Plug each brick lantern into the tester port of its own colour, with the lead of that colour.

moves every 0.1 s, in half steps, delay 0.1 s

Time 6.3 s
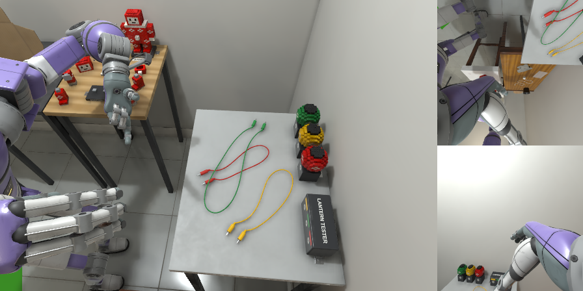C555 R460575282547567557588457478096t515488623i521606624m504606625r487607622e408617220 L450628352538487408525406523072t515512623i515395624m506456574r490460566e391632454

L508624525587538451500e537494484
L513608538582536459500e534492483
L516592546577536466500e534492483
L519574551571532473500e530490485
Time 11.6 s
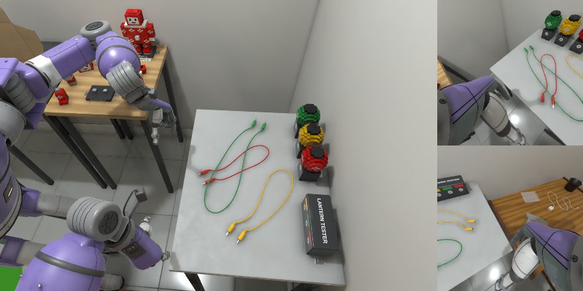C555 R462669299499586551550544425052t515501624i516591626m506544575r490540566e418627226 L458669379505586450459456420048t515499624i515415620m506456574r490460566e405628446

Rt500513483i500488483 Lt500488486i501510490
Ri501489485 Lt500489485i501510496
Rt501510491i501490492 Lt500490488i501509499
Rt501511497i501490498 Lt501490495i501505500
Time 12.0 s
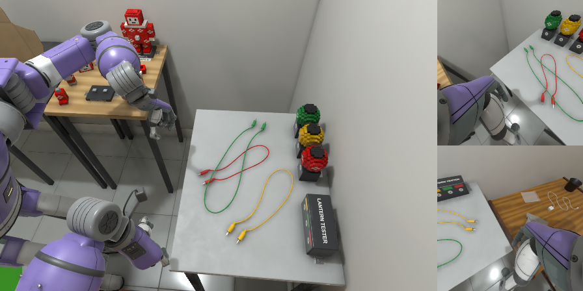C555 R462669299499586551550544425030t516515608i516577609m506544575r490540566e418627226 L458669379505586450459456420027t516485610i517428608m506456574r490460566e405628446

Rt501511499i501490499 Lt502490498i501505500
Rt501509499i501494499 Lt501491500i500501500
Rt500504500i500498499 Lt500494498i501509496m500500498r500499498
Rt500502498i501491496m500500498r500500498 Lt500503500i500503500m500500501r500499500
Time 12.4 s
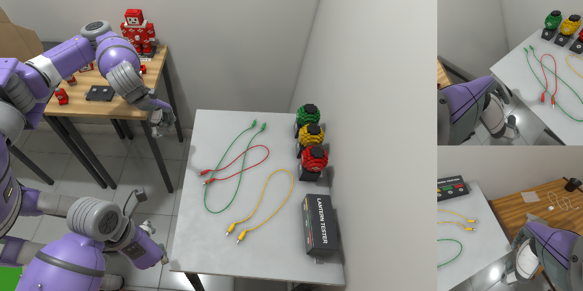C555 R462669299499586551550544425013t517528606i517567608m506544575r490540566e418627226 L458669379505586450459456420013t517473607i517433608m506456574r490460566e405628446

Rt500496500i500497500m500500499r501500500 Lt501500500i500501501m500500501r500500501
Rt501501500i500499501m500500501r500500501 Lt501499501
Rt501506498i501495499m501500500r500500499 Lt500496500
Rt500501500i500501500m500500501r499500500 Lt500493497i501508496m500500499r500500499 B506503498
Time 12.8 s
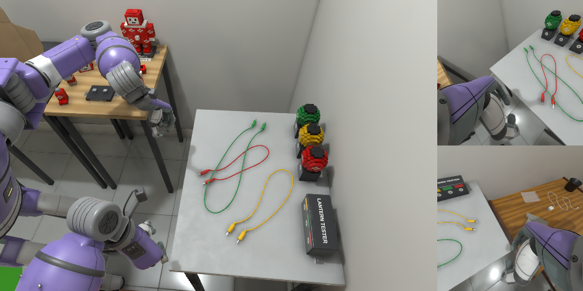C555 R462669299499586551550544425011t517528606i518564607m506544574r490540566e418627226 L458669379505586450459456420011t518472607i518436608m506457574r490460566e405628446

Rt500502499i500498499 Lt500499500i500500499m500500499r500500499 B516508495
Rt500499502i499504502r500500501 Li500498500m499500500r500500499 B527513492
Rt500500501 Lt500502501i499496502m500500501r500500501 B537518489
Lr500500501 B545522486
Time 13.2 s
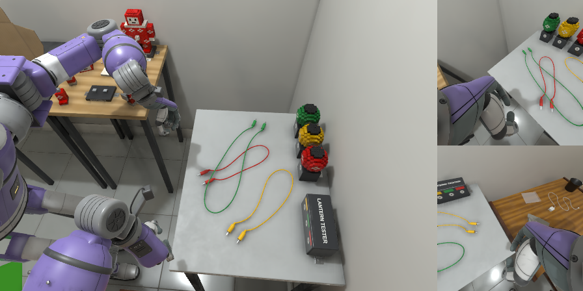C555 R469669301501586551548544424008t518530606i518563607m506544574r490540566e426627231 L466669382505586450458456421008t518470606i518437607m506457574r490460565e418628451

B552525484
B556527483
B558528482
B555526483
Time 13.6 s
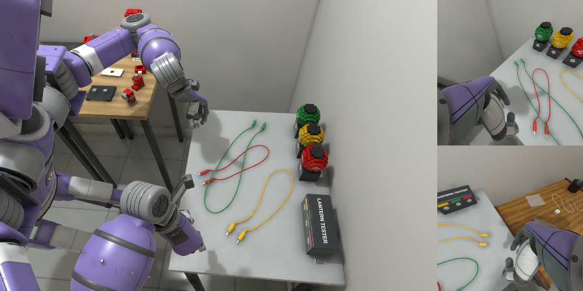C555 R491669307503586551544544422009t518530606i518564608m506544574r490540566e444627239 L492669388502586449454456423009t518470606i518436608m506457574r490460566e448628459

B553525483
B547522485
B539519488
B530515491
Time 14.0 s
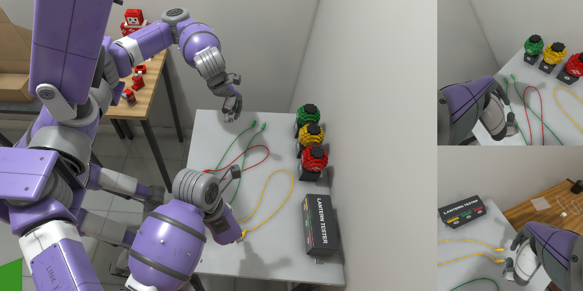C555 R512669312505586550541544420009t518530606i518564608m506544574r490540566e460627246 L516669393499586449450456425009t518470606i518436608m506457574r490460566e474628465

B520510494
B509504497
R496498497
hold
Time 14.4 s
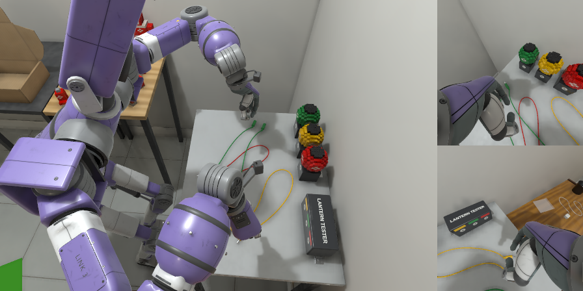C555 R519669313506586550539544419009t518530606i518564608m506544574r490540566e464627247 L525669394498586449449456426009t518470606i518436608m506457574r490460566e481628467

hold
hold
hold
hold
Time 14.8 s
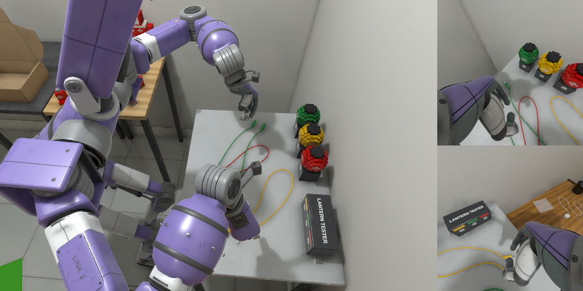C555 R518669313506586550539544419009t518530606i518564608m506544574r490540566e464627247 L524669394499586449449456426009t518470606i518436608m506457574r490460566e481628467

hold
R505502520499494498500 L505496520496498502500
R511506544497488495500 L514490545492496502500
R515508571495484491500 L520484571488494504500
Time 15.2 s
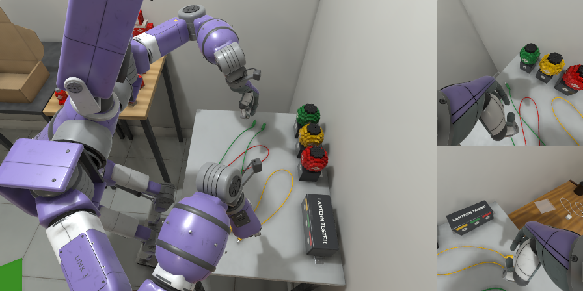C555 R519669317505587550544543421009t518530606i518564608m506544574r490540566e468628250 L525668398499585447450453427009t518470606i518436608m506457574r490460566e477627470

R520510588495478489500 L523480589487492505500
R525512599494476488500 L528478600484490504500
R525514602494474488500 L529478602484490504500
R524514600494474488500e559500578 L526478601484492504500
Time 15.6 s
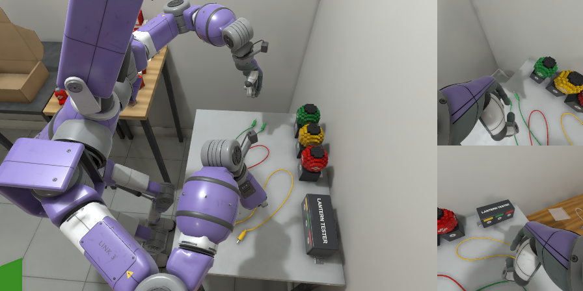C555 R524672338504588546561535428009t518530606i518564608m506544574r490540566e482630264 L531663419500578437457443430009t518470606i518436608m506457574r490460566e464626479

R524512600494476488500 L528478600484492504500
R525512602494474488500 L527478598484490504500
R525512602494474488500 L524480588487492505500
R524512600494474488500 L517486565490494503500
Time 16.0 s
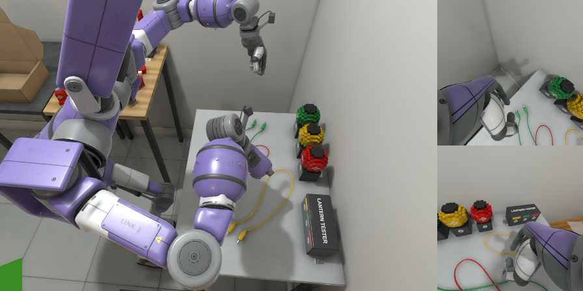C555 R529675361503591542576525440009t518530606i518564608m506544574r490540566e493630282 L537658439502570428463434435009t518470606i518436608m506457574r490460566e457625482

R524512600495474487500 L512492541494496501500
R524512600495474487500 L506496521
R525512602495474487500
R525512599494476488500
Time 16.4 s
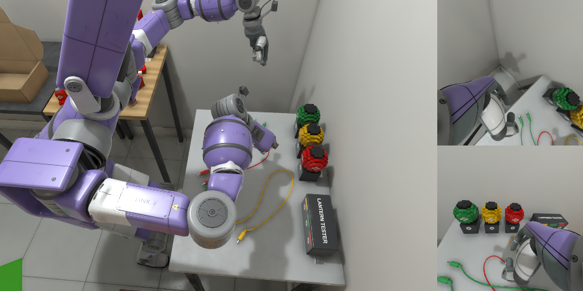C555 R534678383504592539589515456009t518530606i518564608m506544574r490540566e498631301 L539656445503568426465432436009t518470606i518436608m506457574r490460566e457625482

R524512600494474488500
R525512602495474487500
R524516596496476488500
R521528581495480491500
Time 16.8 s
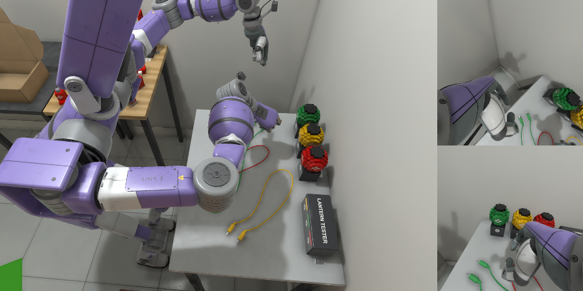C555 R539681405504594535596505474009t518530606i518564608m506544574r490540566e499631320 L538656445503568427465432436009t518470606i518436608m506457574r490460566e457625482

R516540559497486490500
R510550538499490494500e488544530
R505554520501494497500e489554519
R504550507
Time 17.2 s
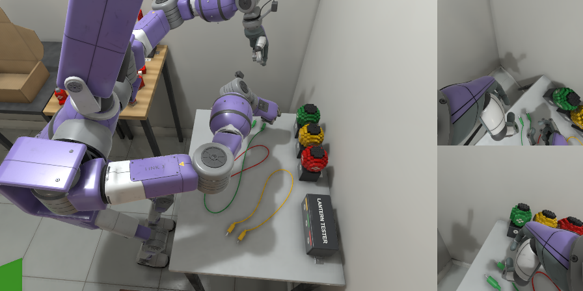C555 R542691415505594534598501482009t518530606i518564608m506544574r490540566e496639329 L538657445503568427465432436009t518470606i518436608m506457574r490460566e457626482

R503538501 L500498500
R501522497
R499508498
hold
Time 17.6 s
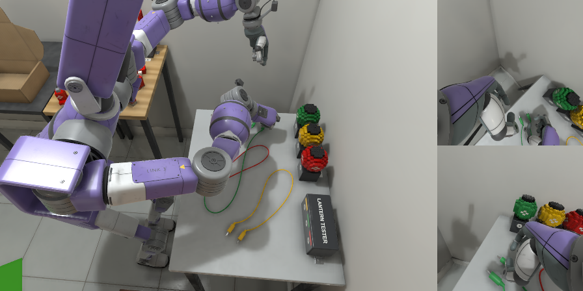C555 R542697415506594534598500482009t518530606i518564608m506544574r490540566e495642330 L538656445503568427465432436009t518470606i518436608m506457574r490460566e457626482

hold
R503518501
R504534500
R504538500e491532509
R506534499e489536505
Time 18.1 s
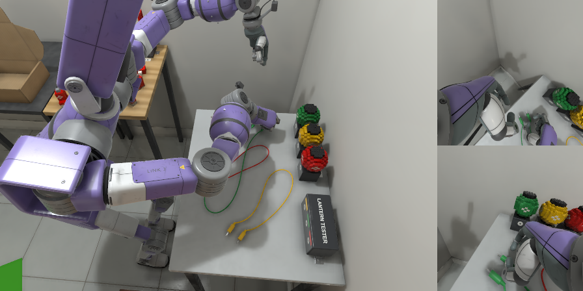C555 R543701415506594534598500482009t518530606i518564608m506544574r490540566e494646331 L538656445503568427465432436009t518470606i518436608m506457574r490460566e457625482

R508526498e491526505
R511518499499500498500
R509516500
R504514500
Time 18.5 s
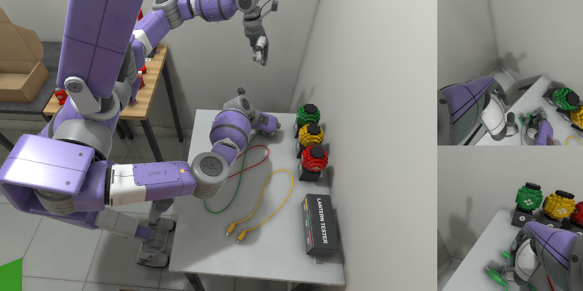C555 R544707415506594534598500482009t518530606i518564608m506544574r490540566e493650332 L538656445503568427465432436009t518470606i518436608m506457574r490460566e457625482

R502510499
hold
hold
Rt500501500i500498500
Rt500505500i501495500
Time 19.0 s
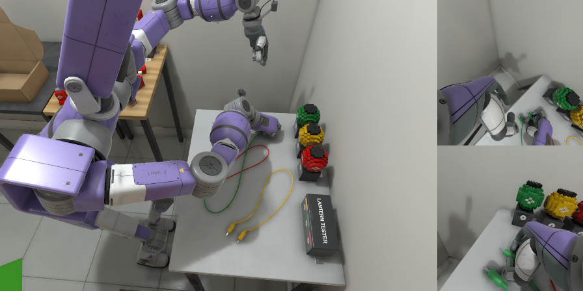C555 R545708415506594534598500482009t518530606i518564608m506544574r490540566e492650332 L538656445503568427465432436009t518470606i518436608m506457574r490460566e457625482

hold
Ri500495500
Ri500495500
Rt500498500i500499500
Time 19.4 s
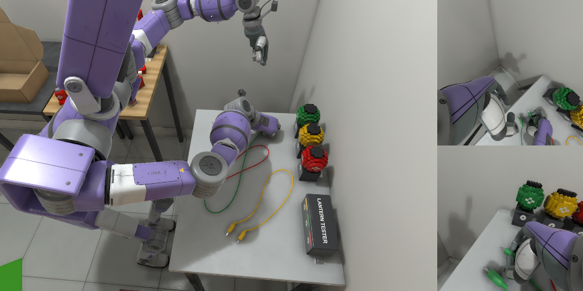C555 R545708415507594534598499482003t518534606i518560608m506543574r490540566e492650332 L538656445503568427465432436009t518470606i518436608m506457574r490460566e457625482

Rt500502499i501496498m500500498r500500498
Rt500507497i501493496m500500497r500500497
Rt500509496i501492496m500500497
Rm500500497r500500497
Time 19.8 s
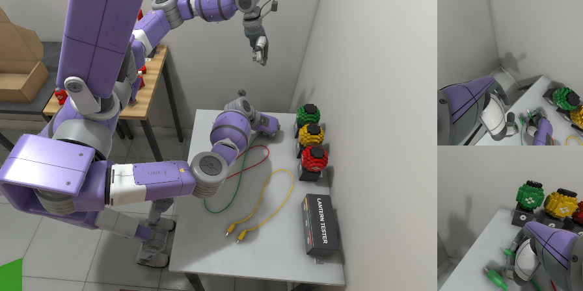C555 R545708415506594534598500482001t518535605i519557607m506543572r490540564e492651332 L538656445503568427465432436009t518470606i518436608m506457574r490460566e457625482

Rt501509496i502491496m500500497r500500497
R499502498m500500497
Rm500500497r500500497
hold
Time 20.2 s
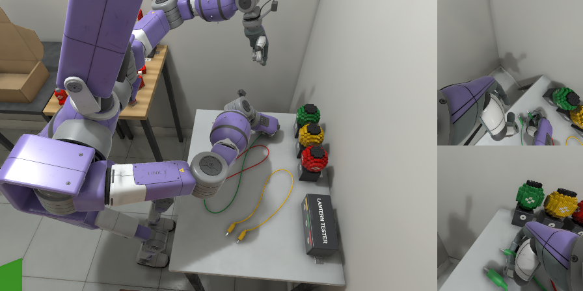C555 R545708415507594534598500482000t518536605i520557607m506544568r490540561e492650332 L538656445503568427465432436009t518470606i518436608m506457574r490460566e457625482

Rm500500497r500501497
hold
R500492500m500500497r500501498
R500480500
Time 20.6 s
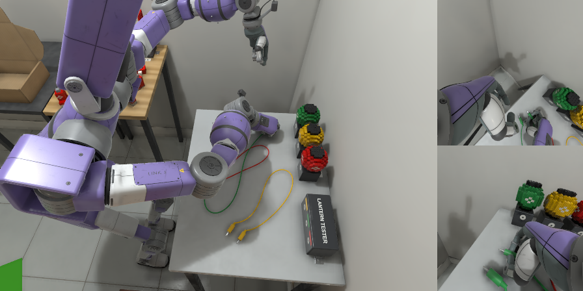C555 R545708415506594534598500482000t518536605i520557607m506544565r490541557e493650332 L538656445503568427465432436009t518470606i518436608m506457574r490460566e457625482

R500464500501506502500t501506498i500493497m500501498r500501499
R500452500501510502500t501503499i500496498
R500438500503516501500i500496498m500501499r500501499
R499422494503524501500
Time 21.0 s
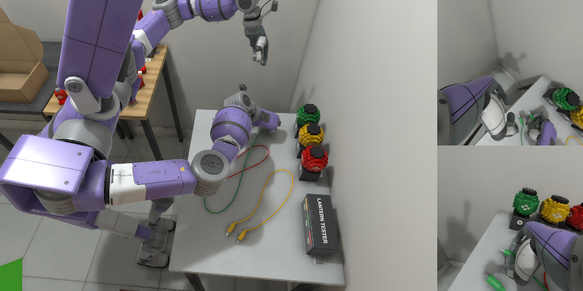C555 R545699415507594534597501477001t518535605i519557608m506545563r490542556e494645332 L538656445503568427465432436009t518470606i518436608m506457574r490460566e457625482

R496426470504532503500
R497444441504536504500t501504498i501495497e516466470
R498470416504538503500t501506498i501494497e517472449
R497492401502540504500t501507497i501493496
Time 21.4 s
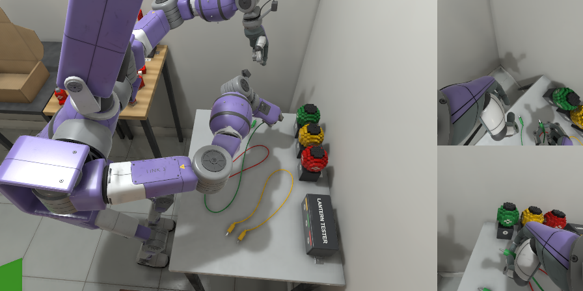C555 R545685406514593534589503454001t518535605i519557608m506545563r490543556e497638326 L538656445503568427465432436009t518470606i518436608m506457574r490460566e457626482

R495504393503538505500t501508497i501492496
R495508393503538505500t501509496i502491495
R496510394504536503500e502496432
R496510394504536503500t501510495i502490494e499490431
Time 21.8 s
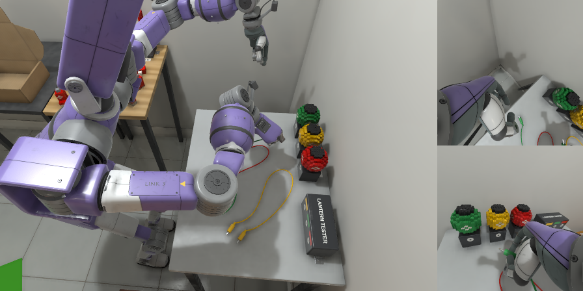C555 R544685383522592532571507430000t518535605i519557607m506545563r490543556e498638310 L538656445503568427465432436009t518470606i518436608m506457574r490460566e457626482

R496508394503538505500e495488433
R495508393503538505500e493482434
R496508394503538505500e490486436
R497508396503536505500e487484439
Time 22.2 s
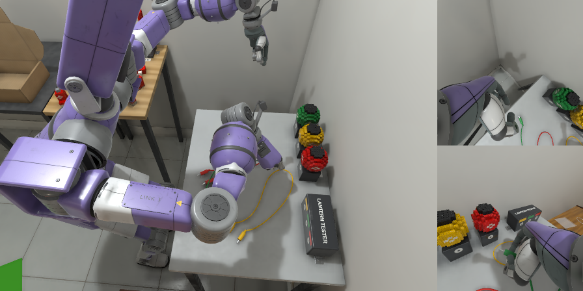C555 R543687359528592528549511414000t518536605i519557607m506545563r490543556e497635295 L538656445503568427465432436009t518470606i518436608m506457574r490460566e457625482

R497508396504536503500e484482437
R495508397504536503500t502509496i502491495
R499510400502536504500t501506498i501493497
R504512402503536505500t501504499i500495498
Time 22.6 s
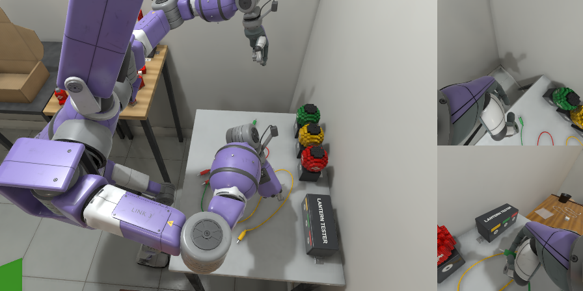C555 R543689336533592522523515404000t518536605i519557607m506545563r490543556e492634281 L538656445503568427465432436009t518470606i518436608m506457574r490460566e457626482

R512518422504532503500
R522526446501524502500i501495497
R530532467501518502500
R535532480501514502500
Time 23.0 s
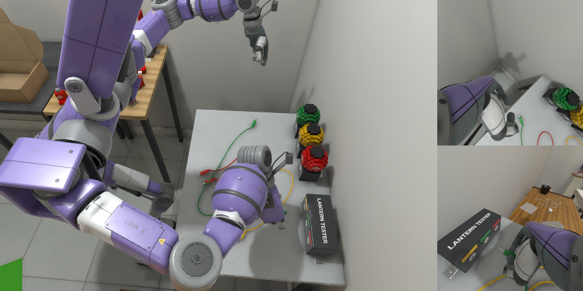C555 R546693321535592516501517401001t518535606i518557608m506545563r490543556e490636277 L538656445503568427465432436009t518470606i518436608m506457574r490460566e457625482

R533528490500510500500t501506497i501494497
R529526495500508500500i501495497
R517516498t501505498i501495498
R504504500
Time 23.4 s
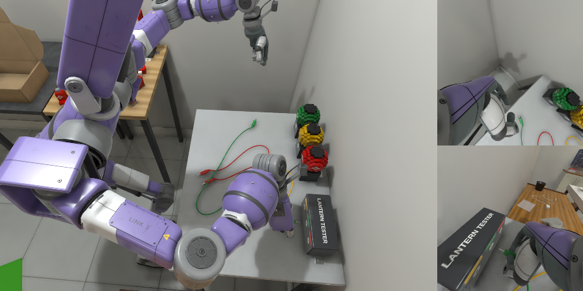C555 R553699318535593514494518402001t518535606i518557608m506545563r490543556e491639281 L538656445503568427465432436009t518470606i518436608m506457574r490460566e457625482

hold
Ri501495497
hold
R506500499500496500500
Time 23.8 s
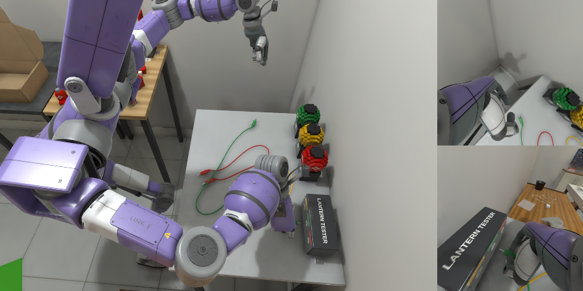C555 R553699319535592514494517402001t518535606i519557608m506545563r490543556e491639281 L538656445503568427465432436009t518470606i518436608m506457574r490460566e457625482

R512498496499492498500
R512496496499492498500
R511498499
R511500499502498499500
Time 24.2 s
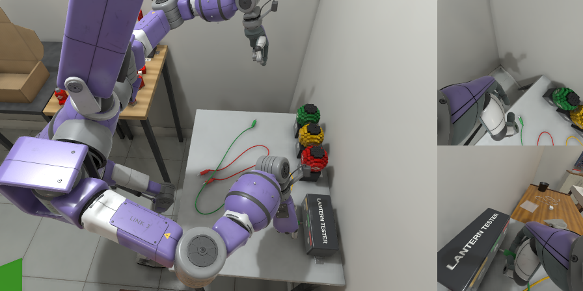C555 R555699318535592515499517401001t518535606i519557608m506545563r490543556e491638281 L538656445503568427465432436009t518470606i518436608m506457574r490460566e457625482

R511500499
hold
hold
R505498502
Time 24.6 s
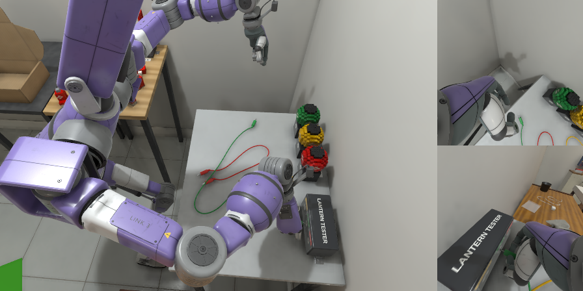C555 R557699318535592516499518402001t518535606i519557608m506545563r490543556e491638281 L538656445503568427465432436009t518470606i518436608m506457574r490460566e457625482

R509498504t502508496i502492496m500500501r500500501
R511498504t502513493i502488493
R513498500t503518490i503483489
R518498500t503519489i502480485
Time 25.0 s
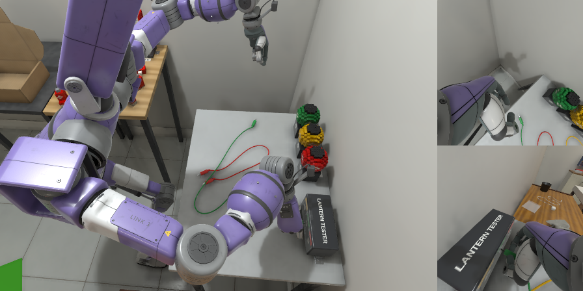C555 R558699318535592516499518402000t518536605i522558609m506545563r490543556e492638282 L538656445503568427465432436009t518470606i518436608m506457574r490460566e457626482

R517498503t504521487i502477481
R516498501t505523485i504475480m500500499r500500499
R518498500t506525483i506474479
R522498500t507525483
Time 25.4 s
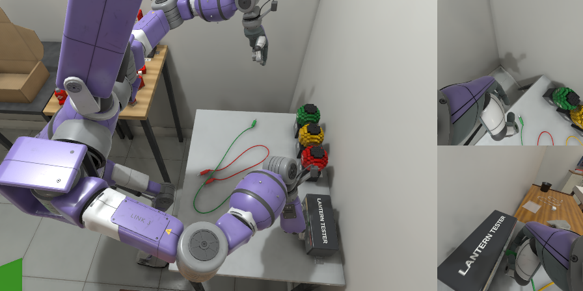C555 R560699318535592516499518402000t515537605i518558608m506545563r490543556e492638283 L538656445503568427465432436009t518470606i518436608m506457574r490460566e457625482

R523498502t506525482
R523496502t507524483
hold
hold
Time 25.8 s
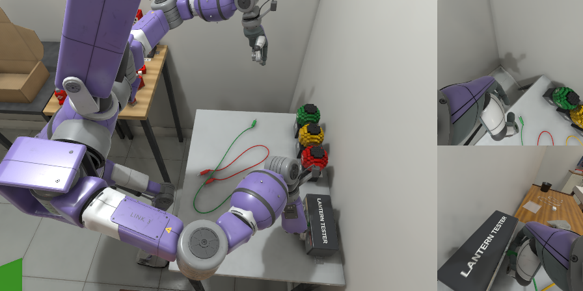C555 R561699318535592516499518402000t513538604i518558608m506545563r490543556e493638284 L538656445503568427464432436009t518470606i518436608m506457574r490460566e457625482

hold
R513498500t504513493i503485491
R509498500t500499500i500499500
R505500502500500500500i500501500
R501502502t501499500i500501500
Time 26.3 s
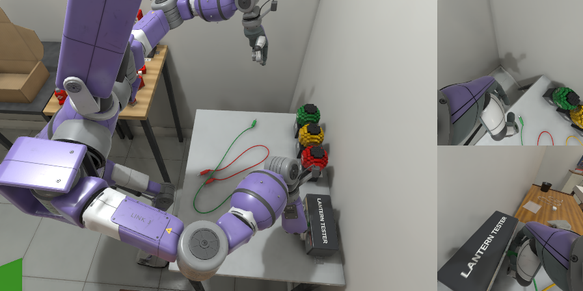C555 R561699318536592516499518402000t512537604i518559609m506545563r490543556e493638283 L538656445503568427465432436009t518470606i518436608m506457574r490460566e457625482

R489502501t501498500i500501499
R482502500t500497500i500501499
R479502502
R479500504501500502500i500501500
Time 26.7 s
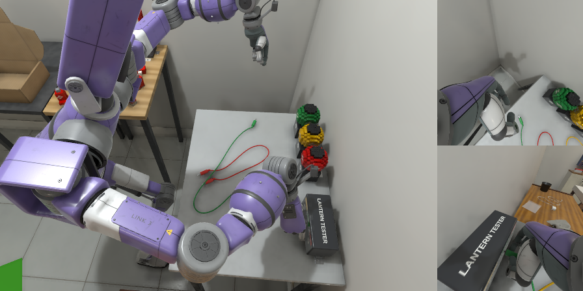C555 R559699318536592516499518402003t513535604i518561608m506545563r490543556e492638282 L539656445503568427465432436009t518470606i518436608m506457574r490460566e457625482

R481500503t500501500
R483500502t500501500
R489502501
R496502500t502499501m500499505r500498504
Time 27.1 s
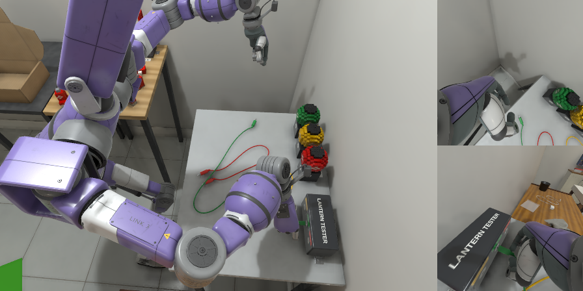C555 R554699319535592517499518402004t512535604i518562608m506545563r490543556e491639280 L538656445503568427465432436009t518470606i518436608m506457574r490460566e457625482

Rt504498502m500498507r500499505
Rm500499509r500499505
Rt503499501m500500506r500499506
Rt502504501i501495500m500501505r500499506
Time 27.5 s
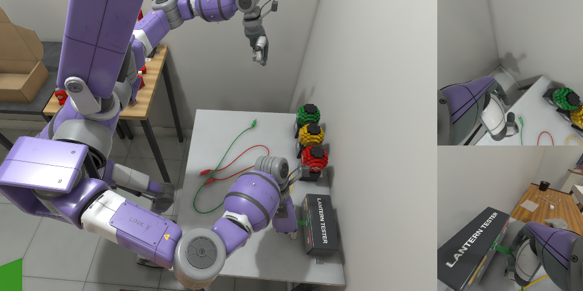C555 R554699319535592516499518402005t516533606i518562608m506543571r490541561e491639280 L538656445503568427465432436009t518470606i518436608m506457574r490460566e457625482

Rt501505500i500495500
R500498500i500495500
Ri500495500
Ri500500499
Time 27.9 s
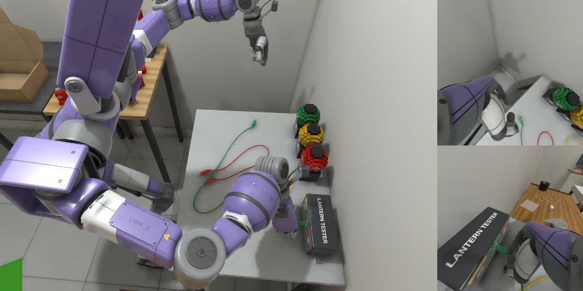C555 R554699318535592516499518402000t517537607i518558609m506544574r490540566e491639280 L538656445503568427465432436009t518470606i518436608m506457574r490460566e457625482

Rt500502500
Rt500503500i500501499
Rt500504500
Rt500504500
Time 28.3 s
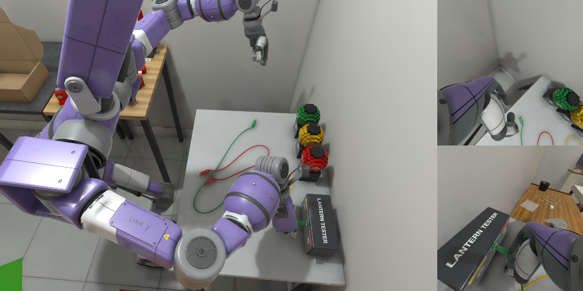C555 R554699319535592517499518402000t517538607i518558608m506544574r490540566e491639280 L538656445503568427465432436009t518470606i518436608m506457574r490460566e457625482

Rt500505500
hold
Rt501505499
Rt501503497i501496498m500500499
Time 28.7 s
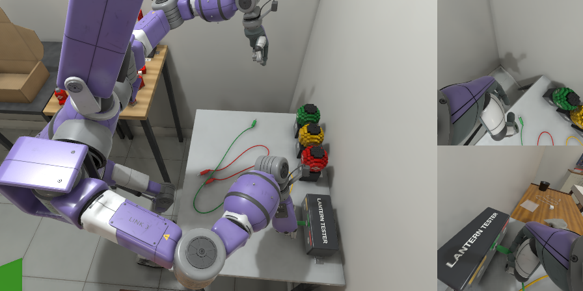C555 R554699319535592516499518402000t517541608i518559608m506544574r490540566e491639280 L538656445503568427465432436009t518470606i518436608m506457574r490460566e457625482

Rt502507495i502491496m500500497r500500497
Rt502511492i502488493
Rm500500497r500500497
Rm500500497r500500497
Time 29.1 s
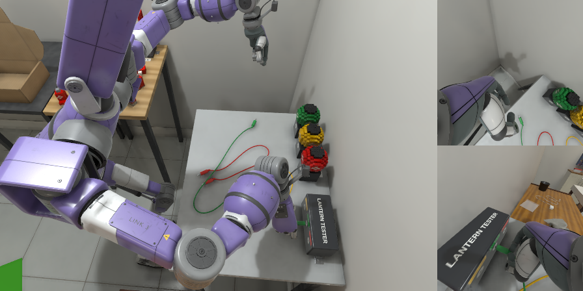C555 R554699318535592516498518402000t517542606i518557608m506544572r490541563e491639280 L538656445503568427465432436009t518470606i518436608m506457574r490460566e457625482

Ri502490495m500500497
Rm500500497r500500497
Rm500500497r500501497
hold
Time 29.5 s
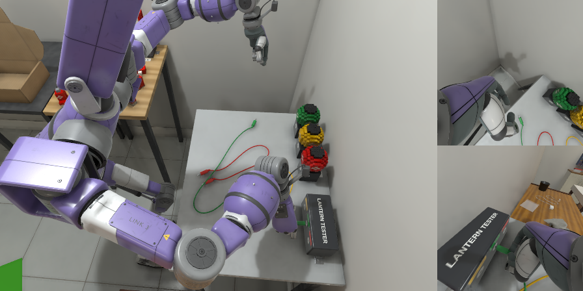C555 R554699318535592516498518402000t517542606i518557608m506544568r490541560e491639280 L538656445503568427465432436009t518470606i518436608m506457574r490460566e457625482

Rm500500497r500501497
hold
R503500501t503515490i503485491m500501498r500501498
R507498501t505523482i505478484r500501500
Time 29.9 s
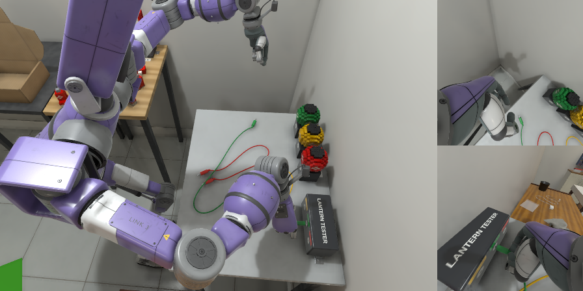C555 R554699318535592516498518402000t517542606i518557608m507544565r490542557e491639280 L538656445503568427465432436009t518470606i518436608m506457574r490460566e457625482

R510498502t506526478i506475480m500500499r500501500
R515496504m500500499
R519496502t506525479i506475481r500500499
R523496502
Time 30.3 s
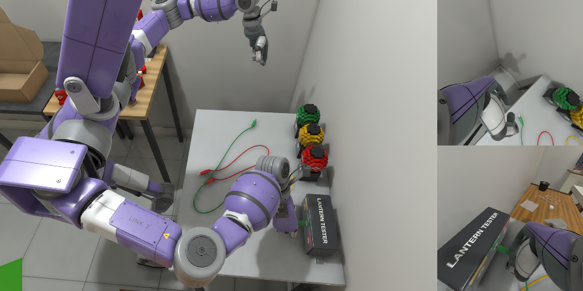C555 R555699319534593516498518402000t516544605i518558607m507545563r490543557e491639281 L538656445503568427465432436009t518470606i518436608m506457574r490460566e457626482

R525496501
hold
hold
hold
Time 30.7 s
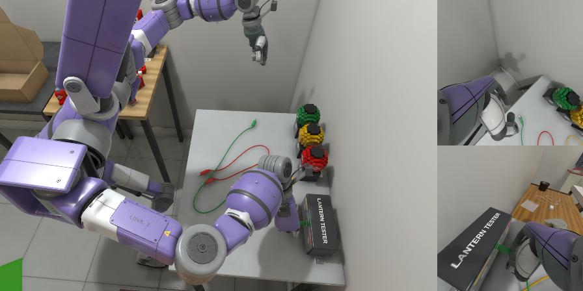C555 R556699319534593516498518402000t516544605i518558607m507545563r490543556e492639282 L538656445503568427465432436009t518470606i518436608m506457574r490460566e457625482

R511498499
R506498499
R500498500
R497498499
